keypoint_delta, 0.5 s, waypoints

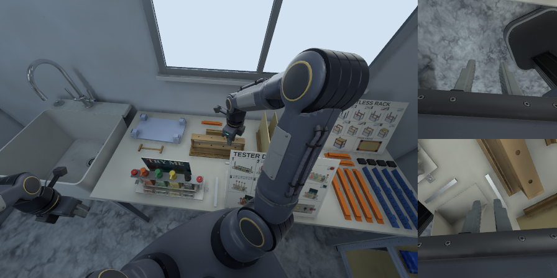R 101 586 445, -1 100 0, 56 0 83, 19. L -448 585 134, 0 100 0, 100 0 -9, 36. Base. Head -25 52. Camera 799, 0 79 61, 100 0 0

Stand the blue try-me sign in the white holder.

R510501503501501501502500500 L500500500 B500500500 E501500
